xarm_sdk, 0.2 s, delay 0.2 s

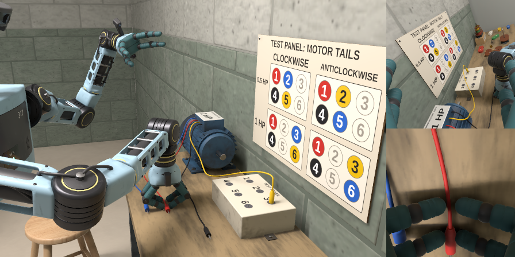R 484 14 812, 0 1 -100, 98 20 1, 8, tips 19 -12 108, 19 12 109, -19 12 108, -19 -13 108. L 418 312 1211, 61 -79 -7, -73 -53 -42, 112, tips 19 66 131, 19 -66 131, -19 -66 131, -19 66 131. Base. Camera 520 -834 1308, 4 95 -30, 100 -5 0
right.set_servo_cartesian([484.0, 14.1, 811.7, 179.7, -0.6, 101.6])
right.set_gripper_position(58)
right.move_thumb(18.6, -11.8, 108.5)
right.move_index(18.6, 12.0, 108.5)
right.move_middle(-18.6, 12.1, 108.2)
right.move_ring(-18.6, -13.0, 108.1)
left.set_servo_cartesian([418.1, 312.5, 1210.8, -99.4, -64.6, -133.6])
left.set_gripper_position(850)
left.move_thumb(18.6, 66.1, 131.0)
left.move_index(18.6, -66.2, 131.0)
left.move_middle(-18.6, -66.2, 131.0)
left.move_ring(-18.6, 66.1, 131.0)
base.move(0.0, 0.0, 0.0)

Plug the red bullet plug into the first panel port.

right.set_servo_cartesian([484.2, 13.8, 808.7, 179.8, -0.7, 101.5])
right.set_gripper_position(2)
right.move_thumb(18.6, -4.1, 109.0)
right.move_index(18.6, 4.5, 109.0)
right.move_middle(-18.6, 12.7, 109.4)
right.move_ring(-18.6, -14.6, 109.3)
left.set_servo_cartesian([418.8, 312.4, 1210.6, -99.4, -64.5, -133.6])
base.move(0.2, 0.1, 0.0)
